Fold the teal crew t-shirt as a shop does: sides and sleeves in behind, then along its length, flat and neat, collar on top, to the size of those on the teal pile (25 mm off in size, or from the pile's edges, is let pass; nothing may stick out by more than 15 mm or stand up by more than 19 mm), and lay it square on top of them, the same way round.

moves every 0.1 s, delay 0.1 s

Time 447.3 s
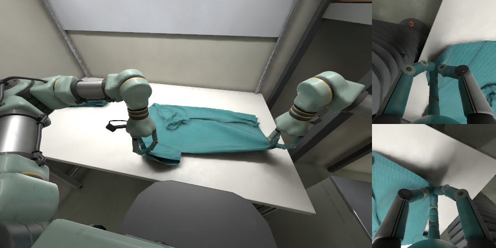C544 R592601326500600499465499406002t500490644i508504643m493503642e635546271 L464600317496598479430512570000t500507642i507500642m496497643e397545318

hold
R500497501501500499500 L500497501
R500495504 L500494504500500499500
R500492510 L501489510
R501489515 L502485515
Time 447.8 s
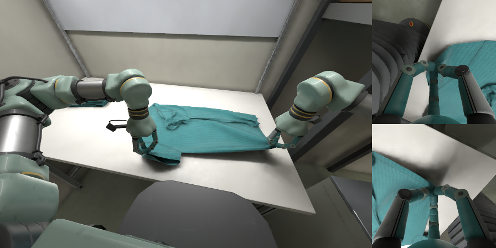C544 R592600328501600500465500406002t500490644i508504643m493503642e634545272 L464599319496598479430512570000t500507642i507500642m496497643e397544318

R501487521 L503480521
R502485526 L504477525
R503486528 L505475528
R503486529501500500500 L505475529501500500500
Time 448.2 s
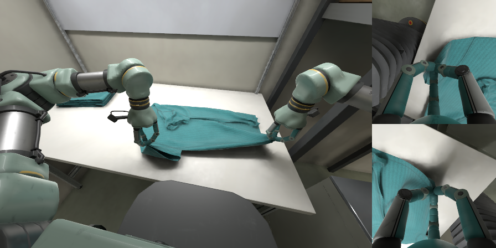C544 R593596336500600500465500406002t500490644i508504643m493503642e631542277 L465592327497598479430513570000t500507642i507500642m496497643e400540319

R503488529 L505475529
R503489529 L505476529
R503491527 L505478526
R503492524 L504481523
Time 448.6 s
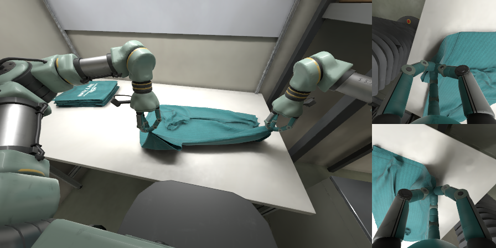C544 R594593346500600500465500406002t500490644i508504643m493503642e626540283 L467584337497598480430512570000t500507642i507500642m496497643e405534321

R502494518 L503486517
R501496512 L502490512
R500497505
hold
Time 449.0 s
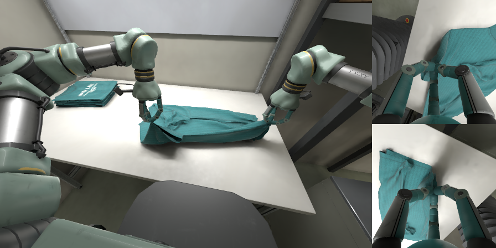C544 R594592351500600500465500406002t500490644i508504643m493503642e622539286 L468581341497598480430512570000t500507642i507500642m496497643e408531321

hold
hold
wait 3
R500498502500502500500 L500497501
R501497505501503500500 L500496503501500500500
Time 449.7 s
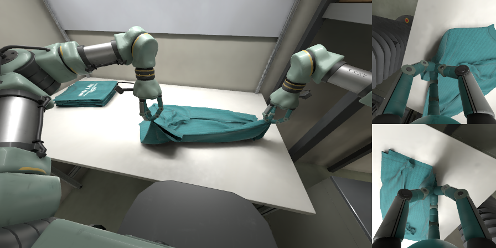C544 R594592351500600501465501407002t500490644i508504643m493503642e622539286 L468581342497598480430512570000t500507642i507500642m496497643e408531322

R501496511504506500500 L501493508502500500500
R502495516506509499500 L502490512504500500500
R502495521508512499500 L504488516505500500500
R503494524510513499500 L504487517505500499500
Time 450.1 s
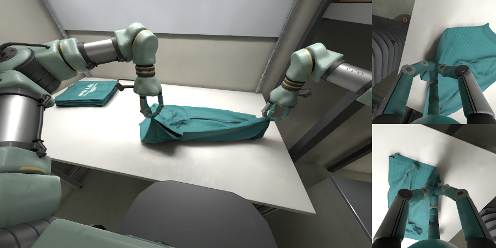C544 R595591356501600506456506410002t500490644i508504643m493503642e621539287 L469578346497599483430510571000t500507642i507500642m496497643e409528322

R503495526511514499500 L504487519505500499500
R502495526511514500500 L504487519505500499500
R502497525511514500500 L505488518505500499500
R501497523511512501500 L505490516504500499500
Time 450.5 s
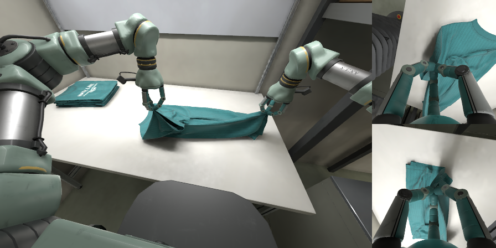C544 R596589366503598517443516420002t500490644i508503643m493503642e619541290 L470574353498599489430507571000t500507642i507500642m496497643e412526322

R501498517509510500500i471485475 L504492512
R500498512506507500500 L502494508502500500500
R500498506504504500500 L501496504
hold
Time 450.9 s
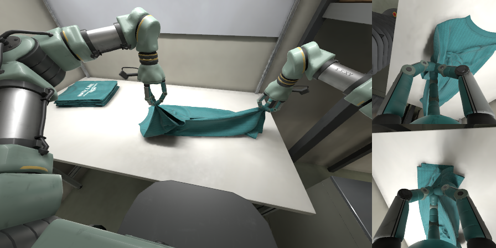C544 R596589371505597525435522427002t500490644i508503643m493504642e618542291 L471572356498600491430505571000t500507642i507500642m496497643e414524323

hold
hold
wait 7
R500499497499499500500 L500498498
R499499495499498500500 L500498497500500499500
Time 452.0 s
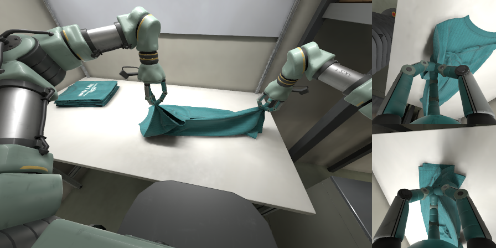C544 R596589371505597525435522427002t500490644i508503643m493504642e618542290 L471572356498600491430505571000t500507642i507500642m496497643e414524323

R499500492498498500500 L499497496
R498502488498497500500 L499496494
R498503484497496499500 L498495492499500500500
R498505480496495499500 L499495490
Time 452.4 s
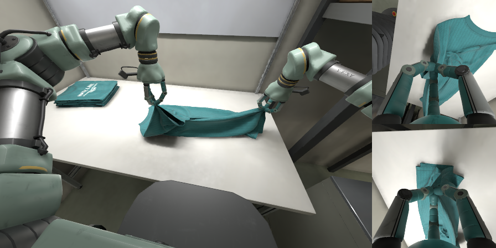C544 R596590367504597523438521424002t500490644i508503643m493503642e620542289 L471571355499600491430506571000t500507642i507500642m496497643e413524322

R498506477495494500500 L498494488
R497507473495494500500 L498494487498500500500
R497508471494493500500 L497493485498500501500
R496509470494493500500 L497493484497500501500
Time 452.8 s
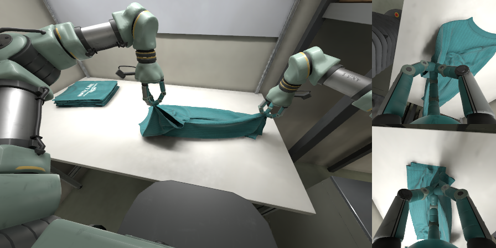C544 R595593359503598517444516419002t500490644i508504643m493503642e623543286 L470570351498599489430507571000t500507642i507500642m496497643e412523321

R496510470494493500500 L496493483
R495510470494493500500 L496493483497500500500
R495511470493493500500 L496493483497500500500
R495512470493492501500 L497493482497500500500
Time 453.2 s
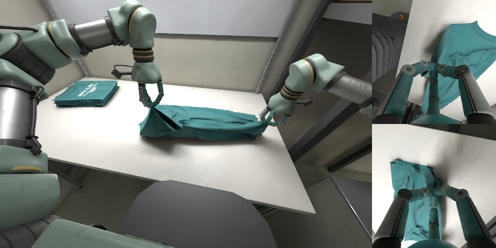C544 R594597349502599510451510413002t500490644i508504643m493503642e627544282 L469568345498599486430509571000t500507642i507500642m496497643e410522320

R496514470493492501500t500523484 L497493481497500501500
R496514470493492501500 L496494481497500501500
R496513470493493501500 L496494480497500501500
R495511470494494501500 L496494479496500501500
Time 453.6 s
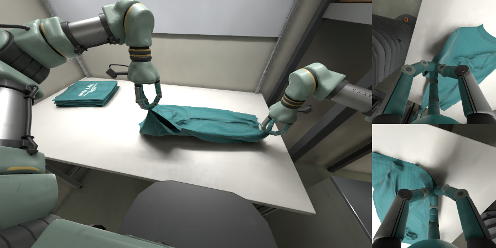C544 R592601341501600504458504409002t500490644i508504643m493503642e630546278 L468566340497598483430510571000t500507642i507500642m496497643e408522319

R494507470496496501500 L496495477496500501500
R494504469498497500500m528485476 L495496477496500500500
R494501469499498500500 L495498476497500500500
R494499468499498500500 L494498475497500500500
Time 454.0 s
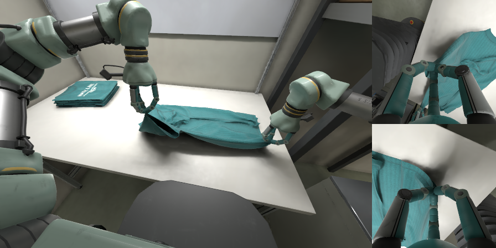C544 R591604331500600500462501408002t500490644i508504643m493503642e633547274 L467565333497598479430513570000t500507642i507500642m496497643e406522317

R494499468 L494498474496500501500
R494499468 L494498472496500501500
R494499468500499500500 L495498471496500501500
R493498468500498500500 L495499471496500501500
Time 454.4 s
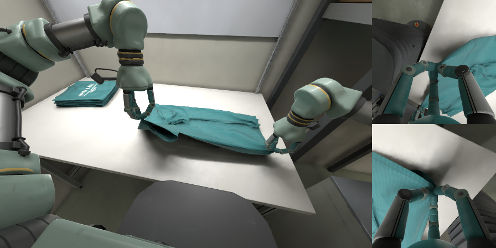C544 R589604320500600500463500407002t500490644i508504643m493503642e636548268 L465565324496597475430515570000t500507642i507500642m496497643e403523316

R493498468 L494498470496500501500
R493499468 L493499469496500501500
R494499468 L493499468496500500500
R494499468 L494499468496500500500
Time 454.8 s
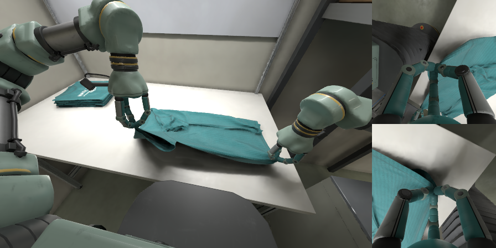C544 R587604310500600500464500407002t500490644i508504643m493503642e639548263 L463565314495596471430517569000t500507642i507500642m496497643e400525315

R495499471 L494499470497500500500
R495499474 L495498473497500501500m527516474
R496499479 L495499477
R496499482 L496499481498500501500
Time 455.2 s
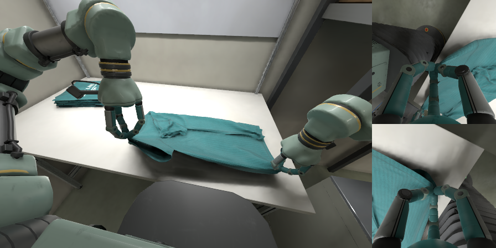C544 R585604301500600500464500407002t500490644i508504643m493503642e641549259 L462565305494595468429519568000t500507642i507500642m496497643e398526314

R497499487 L497499486498500500500
R498498491500499500500 L498499491
L499499495
hold
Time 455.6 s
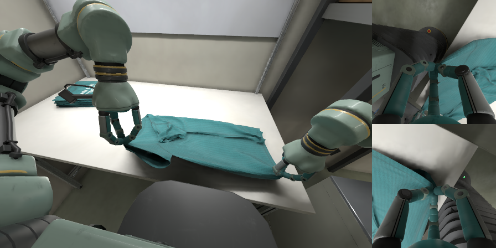C544 R585604298500600500465500406002t500490644i508504643m493503642e642549257 L461565302494594466429520568000t500507642i507500642m496497643e397527314

hold
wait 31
R500501500 L500500501
R500502500499500501500 L501503504
R501505501498501501500 L502508509
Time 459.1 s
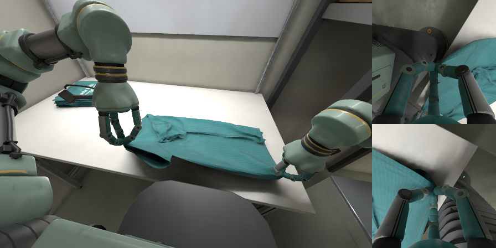C544 R585604298500600500465500406002t500490644i508504643m493503642e642549258 L461565302494594466429520568000t500507642i507500642m496497643e397527314

R502508502497501501500 L504512514
R503510503496500500500 L505515519
R503511504496500500500 L505517522
R503511504496500501500 L505518523
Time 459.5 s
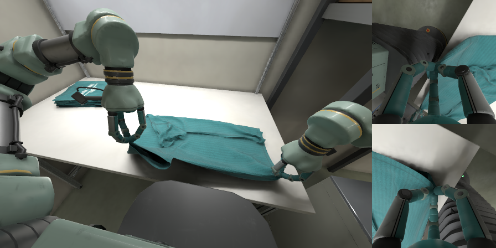C544 R586608299499600495465495407002t500490644i508504643m493503642e641551259 L463571309494594466429520568000t500507642i507500642m496497643e399529316

R503511504496500501500 L505519523
R503509504496500501500 L505518521
R502508504 L504516520
R501505504498500500500 L503512515
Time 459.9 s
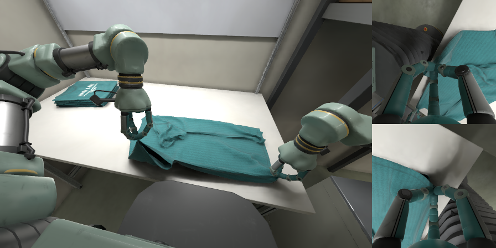C544 R587612301498600491464491407002t500490644i508504643m493503642e641552260 L464577317494594466429520568000t500507642i507500642m496497643e401532318

R501503502 L502508510
R500501501499500500500 L501504505
hold
hold
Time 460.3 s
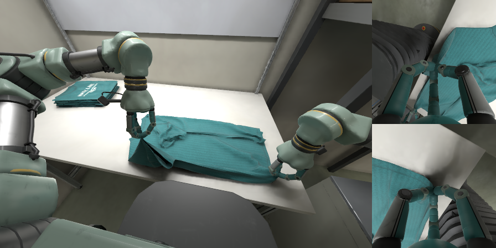C544 R587612301498599490465490407002t500490644i508504643m493503642e641553261 L465579319494594466429520568000t500507642i507500642m496497643e402533319

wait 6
R500497501 L500497500
R501494503 L500495501500500501500
R501490506499499500500 L501491504
R501487509498499501500 L501487506
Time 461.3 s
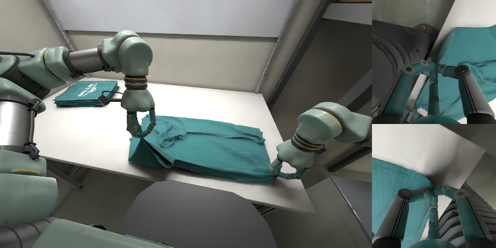C544 R587611303498599489465489407002t500490644i508504643m493503642e640552261 L465578319493594466429519568000t500507642i507500642m496497643e402532319

R501483513497500501500 L502484510
R502480517497500501500 L502482513
R503478519497500500500 L502482517
R503480520496500500500 L503484520
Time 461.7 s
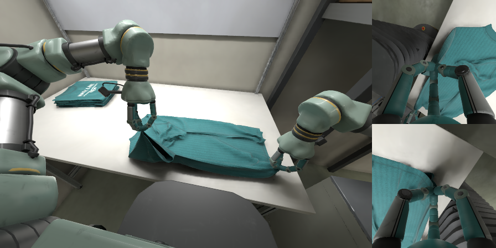C544 R588605308497599486465486407002t500490644i508504643m493503642e638549265 L466572324493594466429519568000t500507642i507500642m496497643e405528319

R503486518496500500500 L503490522
R502493516496500501500 L504497523
R502500513 L504505523
R502503511498500501500 L504512524
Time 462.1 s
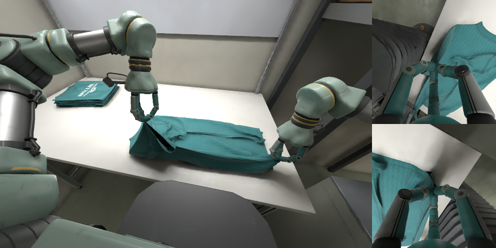C544 R589602313496598481465481408002t500490644i508504643m493503642e636546270 L467571331493594466429520568000t500507642i507500642m496497643e409525320

R502505510498500500500 L504518524
R502506510498500500500 L504521525499501500500
R502507509498500500500 L504524525
R502508508498500500500 L505527526499500500500
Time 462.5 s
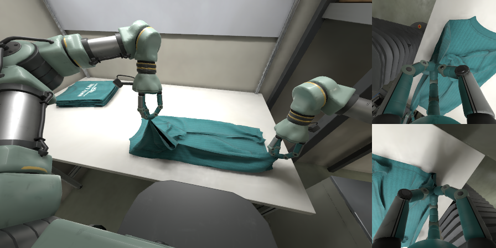C544 R590605317496598479465479409002t500490644i508504643m493503642e634547272 L469577340493593465430520568000t500507642i507500642m496497643e413528323

R502508507 L504528525499500500500
R502508507498500500500 L504528524499500500500t500479486
R501507507 L504526522t500506505i506494505m492497505
R500505505 L503518515t500504505
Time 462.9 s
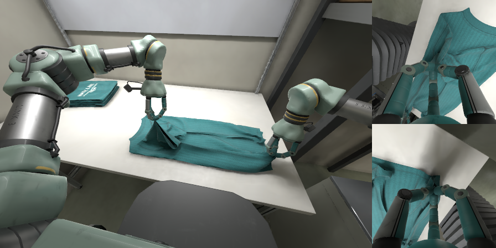C544 R590608320496597477465477409002t500491644i508504643m493503642e633548275 L470587348493593463430521568000t500507643i507499642m497496643e418532327

L501509508500500500500t500502504m493498504
R500500500500500500500 Lt500497501i503496502
Lt500495500
Lt500496498i495502498m505503498
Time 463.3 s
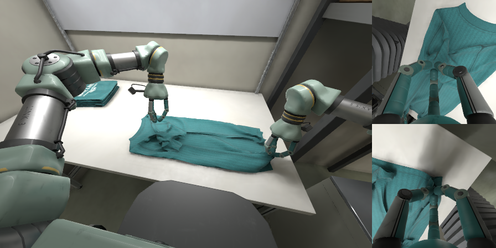C544 R590609320496597476465476409002t500491644i508504643m493503642e632549275 L470590351493593463430521568006t500507647i512493647m490494647e420534328

Lt500485491i480512488m520512487
Lt500498500i496502500m504502500
Li499501502m502502501
Li499501502m503502501
Li496503500
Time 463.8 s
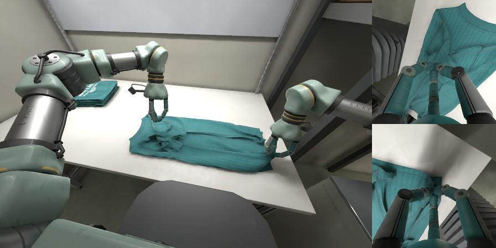C544 R590609320495597476465476409002t500491644i508504643m493503642e632549275 L470590351493593463430521568000t500507648i508495647m493495648e420534328

Lt500496498i497502498m504503497
Lt500494497i494503496m507504495
L500500498501501500500t500495498i496502497m506503497
L501501497502502499500t500501498i500500498m501501498
L502504495505504498500t500507499i504498499m495498499
L504508492508507497500t500514499i510495500m489494499
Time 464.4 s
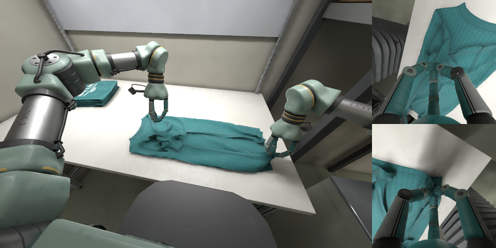C544 R590609320495597476465476409002t500491644i508504643m493503642e632549275 L471590350493593465431520570002t500508646i508495646m492495647e419534328

L506512489511510496500t500507500i505497501m494497500
L507514487513512495500t500511501i510494501m490494501
L508515487514514494500t500506500i505497500m494497500
L509515486514514494500t500513500i512493500m488493500
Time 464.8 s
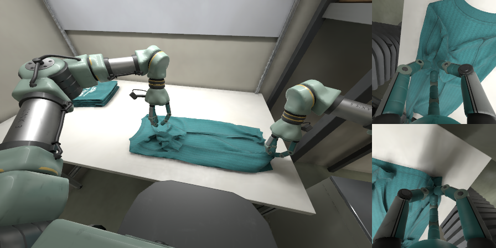C544 R590609320495597476465476409002t500491644i508504643m493503642e632549275 L473595347494598479442513580025t500521647i517490647m483490647e414538326

L509516486514514494500t500505500i505497500m495497500
L508514487514513494500t500509500i509495500m491495500
L506512489511511495500t500506500
L505508492508508496500
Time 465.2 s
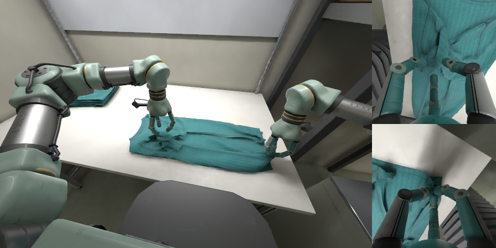C544 R590609320495597476465476409002t500491644i508504643m493503642e632549275 L476600344498600496455503589045t500531647i526485647m474485647e410542325

L503505494505504498500
hold
L500500498
hold
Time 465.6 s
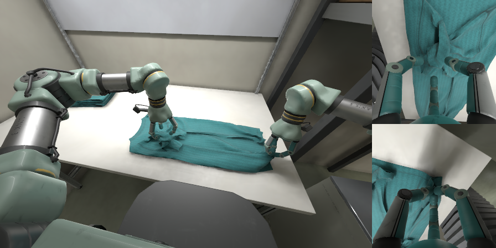C544 R590609320495597476465476409002t500491644i508504643m493503642e632549275 L477602343500600500458500591050t500533647i528484647m471484647e409543325

hold
L498499498501502500500t500499500m501500500
L496500497502504500500t500499500
L492503495504508500500t500495499i494504498m506504498
L490506494506512500500t500497500i497502500m503502500
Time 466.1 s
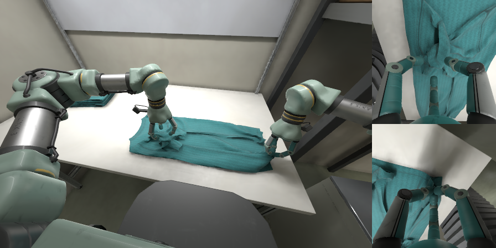C544 R590609320495597476465476409002t500491644i508504643m493503642e632549275 L476602342500600503463497593044t500530646i526485646m474485646e408543324

L488510493508515501500t500494499i493504498m507504498
L488513493509517501500t500487496i484509494m516509494
L490516493510517501500t500498500i498501500m502501500
L491519494510518501500t500491497i489506496m510506496
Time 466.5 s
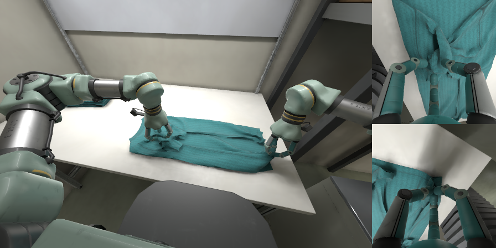C544 R590609320495597476465476409002t500491644i508504643m493503642e632549276 L472606341500599512479489597023t500521644i516491643m484491643e403544322

L494520495510517501500t500505503i507496504m493496504
L495520496509516501500t500504502
L497517497507512500500
L499512498505508500500m496498501
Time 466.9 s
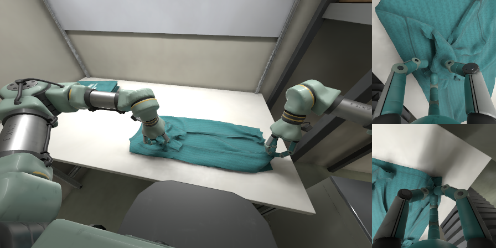C544 R591609321495597476465476409002t500491644i508504643m493503642e632549276 L471614340502597523499477597035t500526647i522487646m478487646e400548320

hold
L500502499501502500500
hold
Lt500497500i498501500m502501500
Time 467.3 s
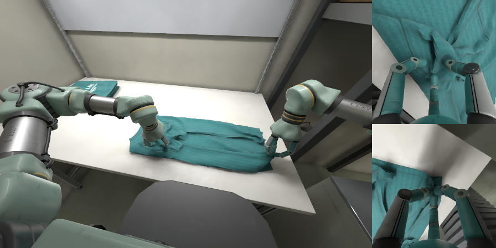C544 R590609321495597476465476409002t500491643i508504643m493503642e632549276 L471615340503597524501476597036t500526647i522487647m477487646e400549320

Lt500492497i490506496m510505496
Lt500484493i480511490m519511490
L500499499t500481491i476514486m523513487
Lt500485493i481511489m519511489
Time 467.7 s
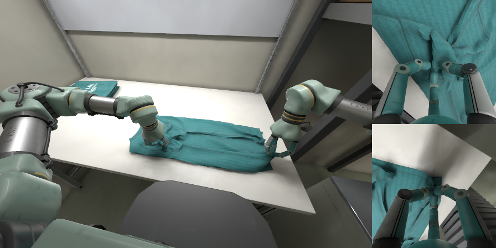C544 R590609321495597476465476409002t500491643i508504643m493503642e632549276 L471615340503597524501476597002t500512641i506497639m493496639e400549320

L500500499t500489496i487507493m513507493
Lt500490496i486507492m514507492
Lt500487494i483508489m517508489
Lt500489495i485507491m515507492
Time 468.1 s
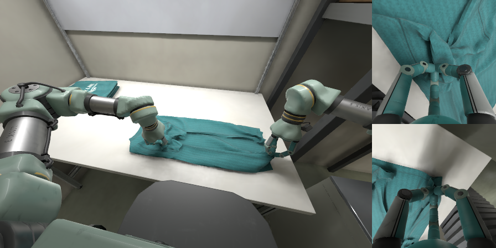C544 R590609321495597476465476409002t500491643i508504643m493503642e632549276 L471615340503597524501476597000t500508641i505499640m495499639e400549320

Lt500487494i483508490m516508491
Lt500489495i485507492m514507493
L499500499t500482489i478511483m522511484
hold
Lt500478485i473514477m526514478
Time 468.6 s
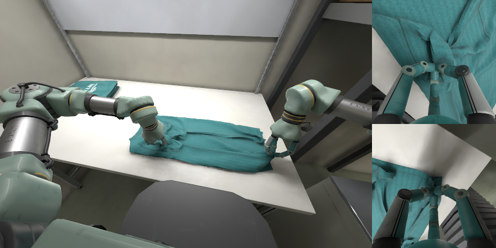C544 R590609321495597476465476409002t500491643i508504643m493503642e632549276 L471616340503597524501476597000t500508643i505499642m495498642e400549320

L500500499t500477484i472514475m527514476
hold
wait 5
L500495500
L500491501499499500500
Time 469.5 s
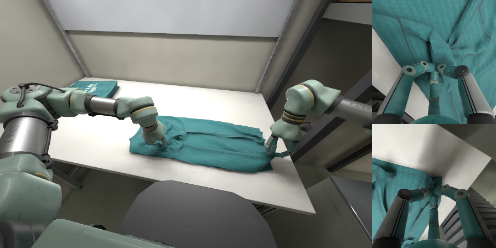C544 R590609321495597476465476409002t500491643i508504643m493503642e632549276 L471616340503597524501476597000t500507643i505498642m495498642e400549320

L500484503497498500500
L500478505495496500500
L500473508493495501500i472515475
L501470512492494501500
